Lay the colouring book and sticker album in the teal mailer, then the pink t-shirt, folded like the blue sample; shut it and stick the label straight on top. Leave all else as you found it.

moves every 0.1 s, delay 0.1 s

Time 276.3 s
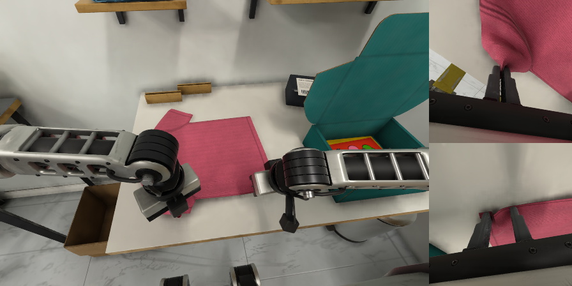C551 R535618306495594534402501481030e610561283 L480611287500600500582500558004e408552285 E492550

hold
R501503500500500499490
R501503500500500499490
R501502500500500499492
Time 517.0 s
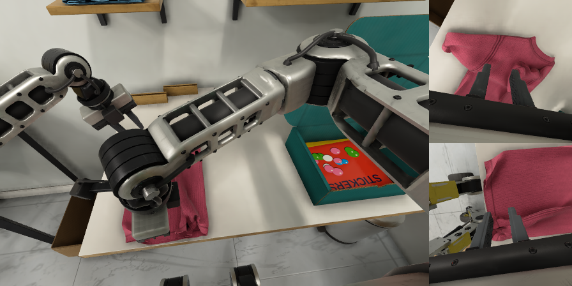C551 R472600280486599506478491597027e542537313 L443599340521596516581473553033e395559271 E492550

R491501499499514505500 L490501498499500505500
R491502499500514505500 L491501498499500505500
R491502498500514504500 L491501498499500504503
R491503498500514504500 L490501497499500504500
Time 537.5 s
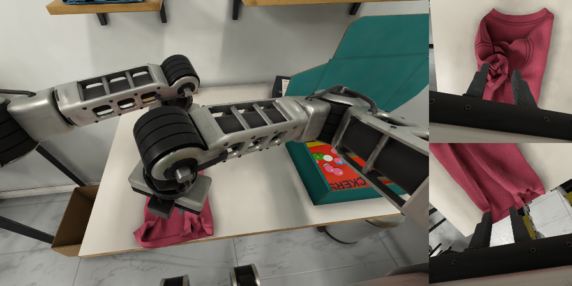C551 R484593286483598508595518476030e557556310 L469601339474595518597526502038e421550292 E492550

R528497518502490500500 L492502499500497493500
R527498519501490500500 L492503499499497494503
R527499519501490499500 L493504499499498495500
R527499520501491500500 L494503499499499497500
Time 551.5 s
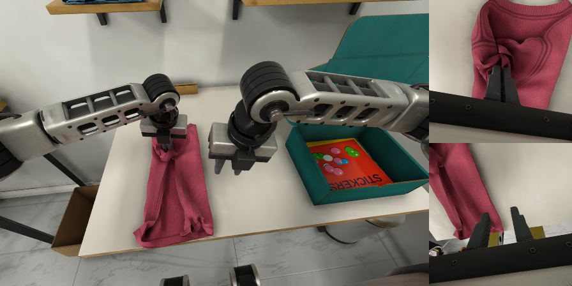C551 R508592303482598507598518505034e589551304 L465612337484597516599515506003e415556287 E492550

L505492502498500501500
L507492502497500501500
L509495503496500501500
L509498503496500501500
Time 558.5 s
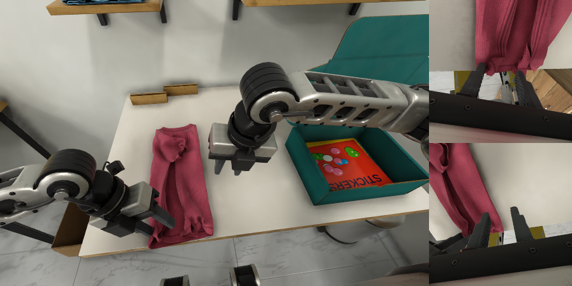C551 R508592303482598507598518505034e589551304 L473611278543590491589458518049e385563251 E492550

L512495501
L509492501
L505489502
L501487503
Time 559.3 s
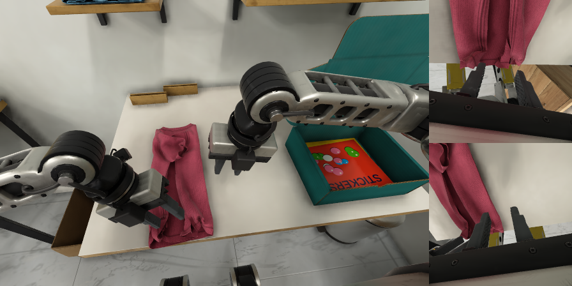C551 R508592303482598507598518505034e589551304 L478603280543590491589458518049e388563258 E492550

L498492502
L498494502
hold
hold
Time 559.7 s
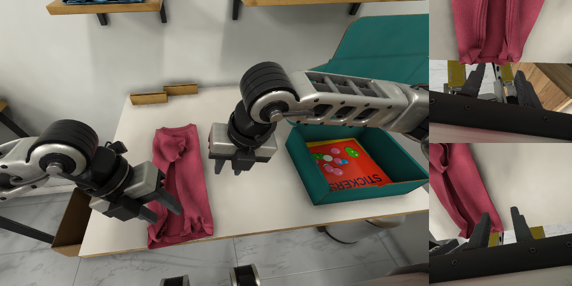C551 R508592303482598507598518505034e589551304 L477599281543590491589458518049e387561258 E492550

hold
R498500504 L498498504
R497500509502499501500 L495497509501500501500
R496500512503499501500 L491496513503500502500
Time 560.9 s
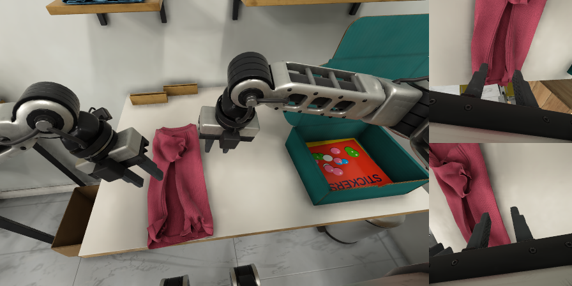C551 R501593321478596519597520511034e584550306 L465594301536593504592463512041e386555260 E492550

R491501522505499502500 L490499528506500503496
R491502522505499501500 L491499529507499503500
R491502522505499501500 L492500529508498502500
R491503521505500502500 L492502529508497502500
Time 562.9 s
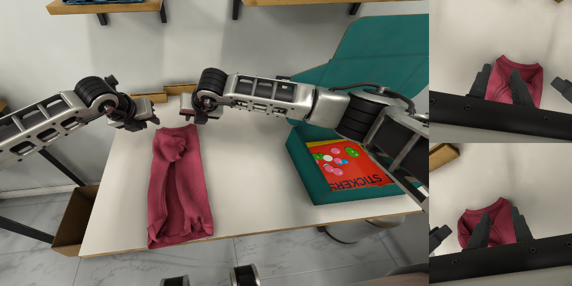C551 R485605360472584546596526512034e568556309 L451605354516584552596475512033e396560271 E492550

hold
R500501500
R499503500 L502502500499500501500
R497506500500500498500 L504505500
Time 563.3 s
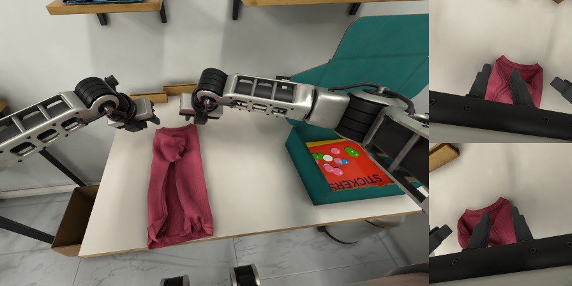C551 R485605360472584546596526512034e568557309 L452605354516584552596475512033e396561271 E492550

R495509500500499497500 L505508501499500502500
R495510501499499497500 L506510501498500503503
R497511502499500497500 L505511502498500504500
R498511501499500497500 L503511502498500503500
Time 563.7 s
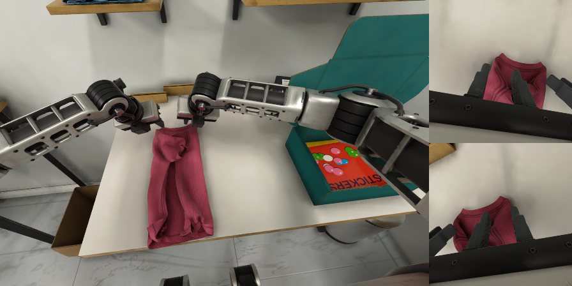C551 R483609360475585545597522512034e565557309 L454609355513586550597479512036e399562273 E492550

R499512502 L501512502
R500511502500500499500 L500512502
R500510502 L500510502
R500507502 L500507502
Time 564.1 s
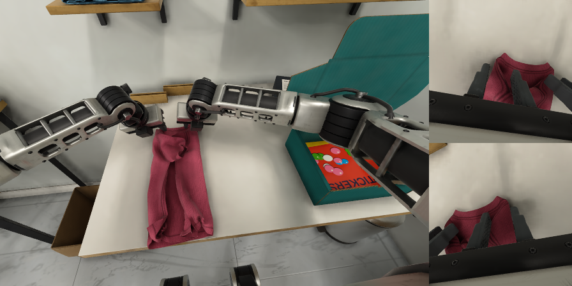C551 R483614361477586545597519512034e562559309 L454614356511587549597480513036e401563274 E492550

R500504501 L500504501
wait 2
R500500500
L499501500
hold
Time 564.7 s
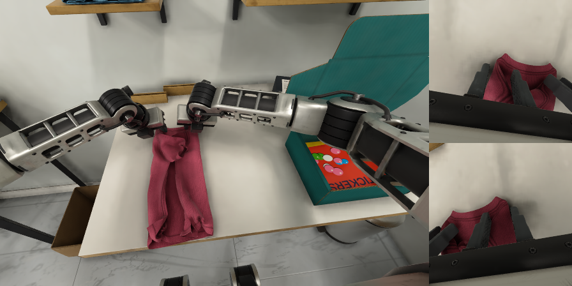C551 R482615361477586545597519512034e561560309 L455615356511587549597480513036e402564274 E492550

R500501501 L500502501
L501502501
L501502501
L500502501
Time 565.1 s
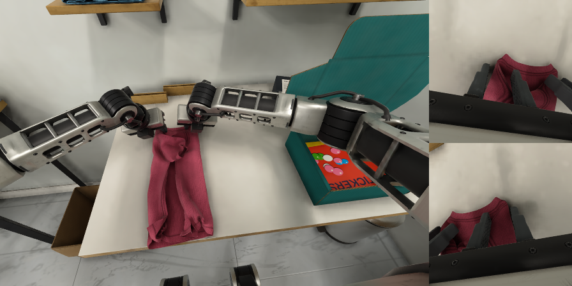C551 R483616361477586545597519512034e561560309 L454616356511587549597480513036e402564274 E492550

R499501500 L500502501
hold
hold
R500501501 L500501500
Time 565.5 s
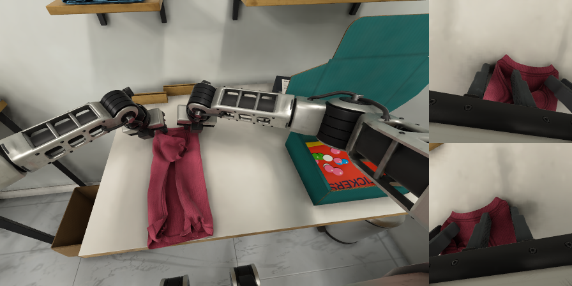C551 R482616361477586545597519512034e561560308 L454617357511587549597480513036e403565274 E492550

R500501501500500500496 L500502501500500500494
hold
R500500500500500500493 L501501500500500500494
R500501500
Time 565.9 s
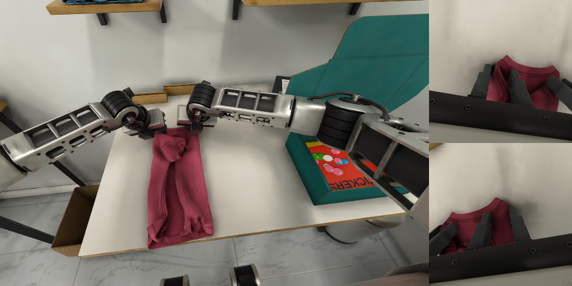C551 R482616362477586545597519512024e561560308 L455617357511587549597480513024e403565274 E492550

hold
R500501500 L500501501
hold
R500501501 L500502501
hold
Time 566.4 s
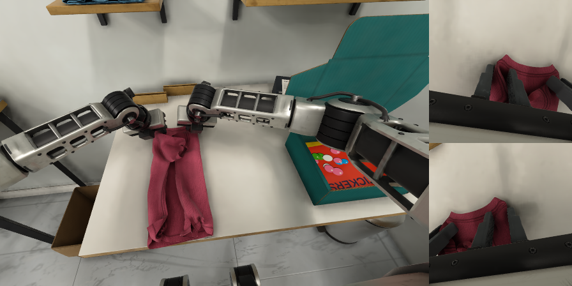C551 R482617362477586545597519512024e561560309 L455617357511587549597481513024e403565275 E492550

hold
R499501500
hold
R500501501500500500491 L500502501500500500490
R500501501 L500502501500500500490
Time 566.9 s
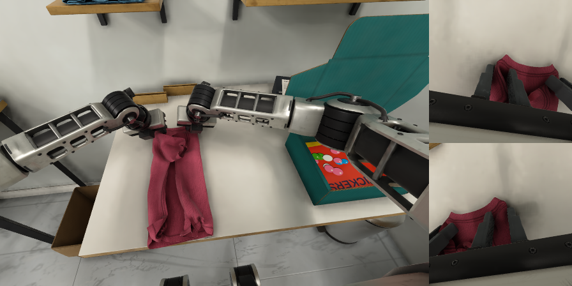C551 R482617362477586545597519512024e560561308 L455617357511587549597481513024e403565275 E492550

R500502501
R500501500500500500504 L500502501500500500504
R500501500500500500496 L500502501500500500497
hold
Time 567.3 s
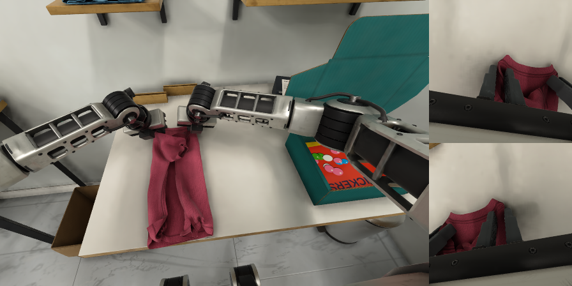C551 R482617362477586545597520512019e560561308 L455617357511587549597481513018e403565275 E492550

R499502501
L500502501
R500501500500500500496 L500503501500500500495
hold
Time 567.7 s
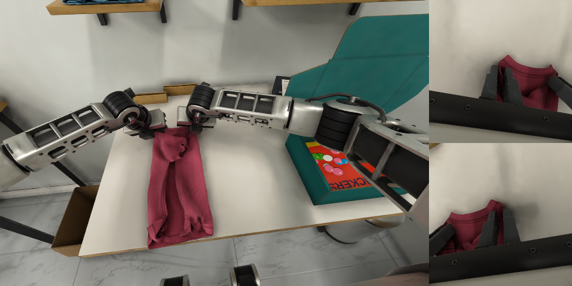C551 R482618362477586545597520512011e560561308 L455618357511587549597481513011e403565275 E492550

R501503501 L500502500500500500495
hold
L500503500
R501502500
hold
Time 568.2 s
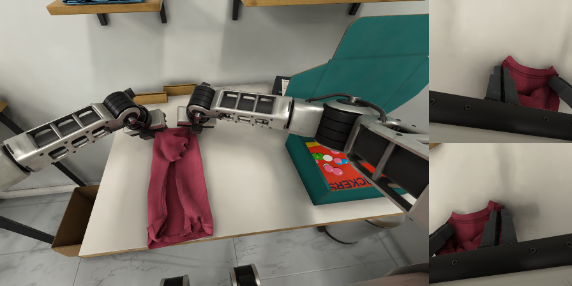C551 R482618362477586545597520513006e560561308 L455618357511587549597481513003e403565275 E492550

R500502501 L500503501
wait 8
L500503500
hold
hold
hold
hold
R500503501 L500503501
hold
R501502500
hold
R500503501
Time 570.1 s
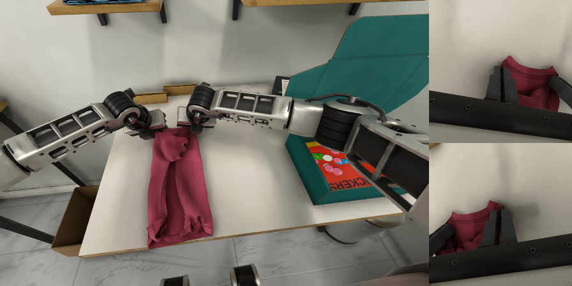C551 R482618362477586545597520513006e560561308 L455618358511587549597481513003e403565275 E492550

hold
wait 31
R501495498500498499500 L501497499500503500500
R501488496500495499500 L501490497501505500500
R501483495501493500500 L500484495501507500500
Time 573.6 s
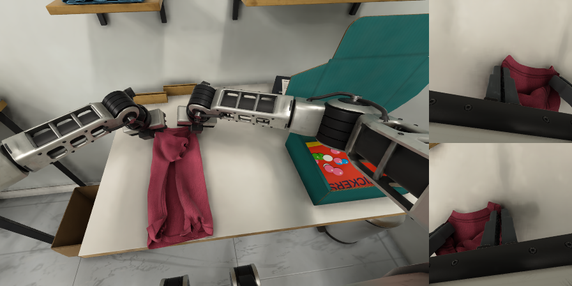C551 R482615361476586544597519516006e561560308 L455616357512586549598481509003e402564274 E492550

R501481494501492500500 L500481494501508500500
R501481493501491500500 L501481493502509500500
R501481493501490500500 L501482492502510500500
R501483491501489500500 L501482491502511500500
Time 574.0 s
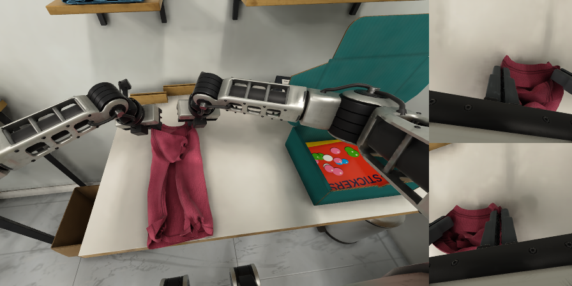C551 R483608359471586543594519527006e565557309 L455609354518585549598481497003e399562273 E492550

R502484490502487500500 L501483490502513500500
R502484489503486500500 L502484489502514501500
R502485488502485500500 L502485488502515501500
R502486487502484500500 L502486487502516500500
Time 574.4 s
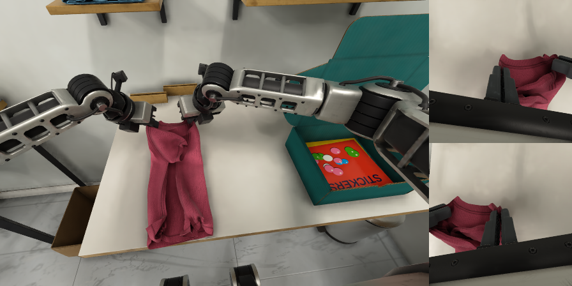C551 R483601354462584539587517546006e571554309 L456601349527584547596482477003e394558270 E492550

R502487487503483501500 L502487487503517500500
R502488486503483502500 L502488486503517500500
R503489486503483501500 L502488486503517499500
R503489486503483501500 L502489486503517499500
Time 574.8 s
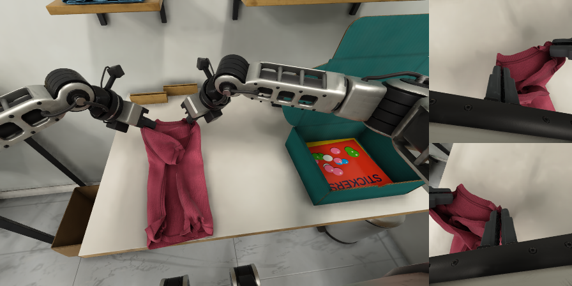C551 R484595348452582531572516568006e578551308 L457596343539582542587484453003e389555266 E492550

R503490485503483502500 L501490485503517499500
R503492485503483502500 L501491485504517499500
R503493485503483502500 L502493485504517499500
R502495486503484502500 L502495485504517498500
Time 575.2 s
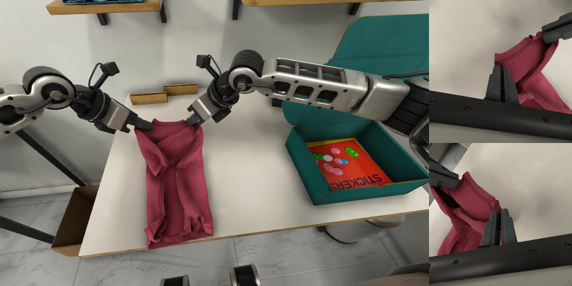C551 R485591341443579521551514585005e584550306 L458591337550579536571486431003e386553261 E492550

R503496485503484503500e511499495 L502496485504517498500
R503497485504484504500e512500494 L502497485505517497500
R503498485505484505500e512502493 L502498485506516496500
R502498486505484505500 L501498485506516496500
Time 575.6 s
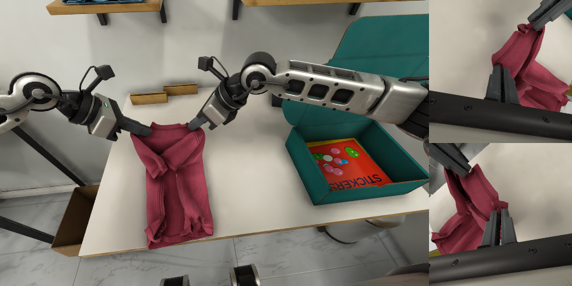C551 R486589334434575511528511595005e589550304 L459589330561574527551489414003e383553257 E492550

R503497486504484505500 L501497485506516496500
R503498485504484506500 L502498485505516496500
R503498485505484506500 L502498485506516496500
R503498485505484505500 L502498485506516496500
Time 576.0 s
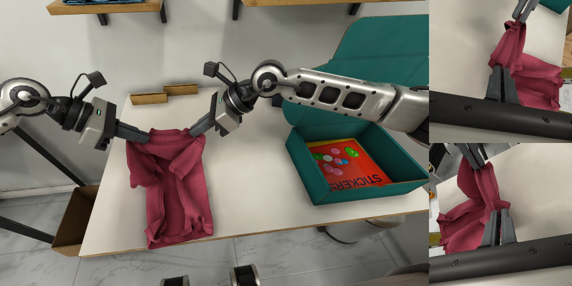C551 R488588328427568499503505600005e594552301 L460588323571568517528495404003e382555253 E492550

R503498485506485505500 L502499485506516496500
R503501486506485506500 L502500486507516497500
R502501486507485506500 L502501486509515497500
R502502486508485505500 L502502486509514497500
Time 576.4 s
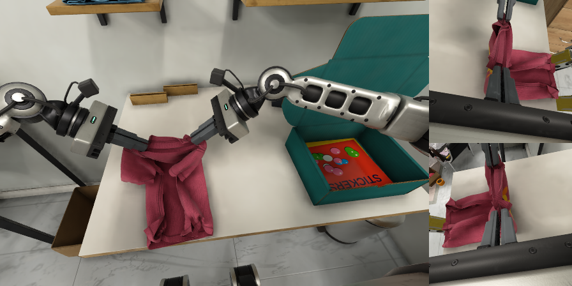C551 R489588321423562486477494597005e596556298 L461588316578562506502507400003e382557250 E492550

R503503486508486505500 L502503486509514496500
R503504487508486506500 L502504486509515496500
R503505486508485506500 L502506486509515497500
R502505486508485505500 L502506486509515497500
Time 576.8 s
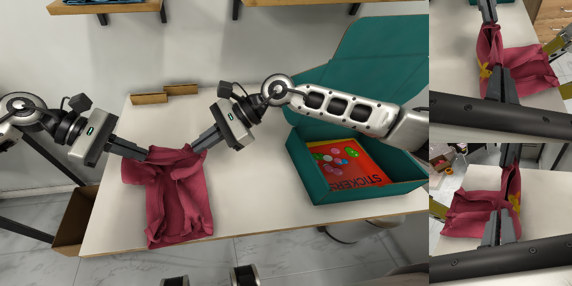C551 R490589315422558477460481590005e597559296 L462590310582557497483519403003e382559249 E492550

R502506486508486505500 L501505486509514497500e500502499
R502506486508486506500 L501505485509514497500e500501499
R503506486509487506500 L502506485510514497500
R503507486509487506500 L502507485511513496500
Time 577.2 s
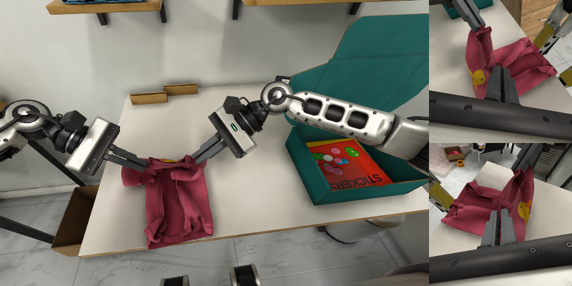C551 R491591309423554467444466576005e597562294 L462592304583555487464534413003e382560248 E492550

R503508486510487506500 L502507486511513496500
R502508486510488506500 L502508487511513497500
R502508485510488506500 L502509486512512497500
R502509485511488506500 L502509485512512496500
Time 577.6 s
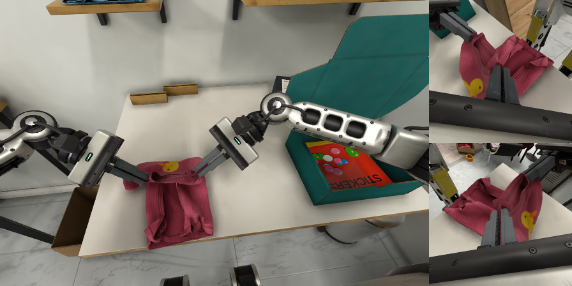C551 R492595303425553461435450558005e598566292 L464595298583553480451550429003e382562246 E492550

R503510485511488506500 L502510485512512496500
R503510485510488506500 L502510485512512497500
R503510485510488506500 L502510485512512497500
R502509486511489505500 L502510486511511498500
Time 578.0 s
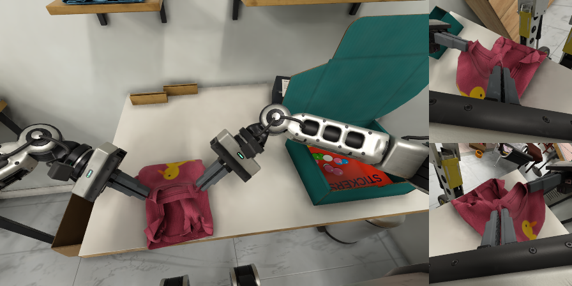C551 R493599296427552456432436536005e598568289 L464600291581553475443565449003e382564243 E492550

R502509486511490504500 L502510486511510498500
R502509487510491504500 L502509486511509498500
R502510487509492504500e503500497 L502509487510509498500
R502510488509493503500 L501509488509508499500
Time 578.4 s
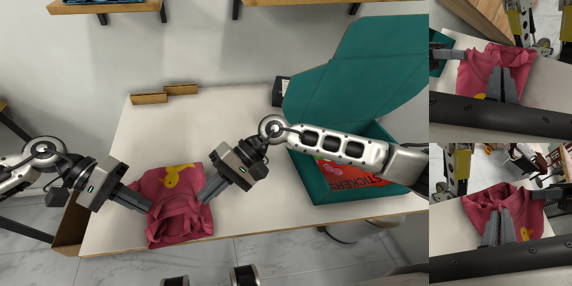C551 R494603290430555454433427514005e599570287 L466604285579554472439573470002e382566241 E492550

R503509489508493502500 L501510488508507500500
R502509488507494502500 L502510489508506500500
R502510489506495501500 L502509490507505500500
R502509491505496501500 L501508491506504501500
